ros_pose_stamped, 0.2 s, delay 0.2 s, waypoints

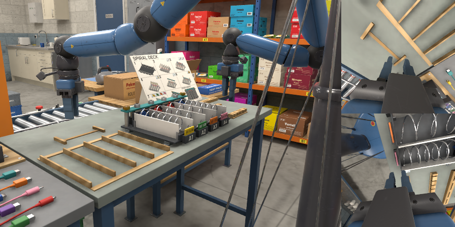R 273 -183 985, 1 0 -100, 99 -12 1, 20. L 650 301 950, 0 0 -100, -48 88 1, 33. Base. Camera -141 920 1219, 51 -82 -27, -85 -53 1
right_pose: {position: {x: 0.2729, y: -0.1827, z: 0.9847}, orientation: {x: 0.748, y: 0.663, z: 0.002, w: 0.003}}
right_gripper: {position: 0.0196}
left_pose: {position: {x: 0.6500, y: 0.3013, z: 0.9503}, orientation: {x: 0.246, y: -0.969, z: -0.002, w: 0.002}}
left_gripper: {position: 0.0325}
base: {forward: 0.0000, left: 0.0000, turn_left: 0.000}

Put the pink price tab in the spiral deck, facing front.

right_pose: {position: {x: 0.2714, y: -0.1926, z: 0.9817}, orientation: {x: 0.753, y: 0.658, z: -0.003, w: 0.002}}
left_pose: {position: {x: 0.6501, y: 0.3012, z: 0.9507}, orientation: {x: 0.246, y: -0.969, z: -0.002, w: 0.002}}
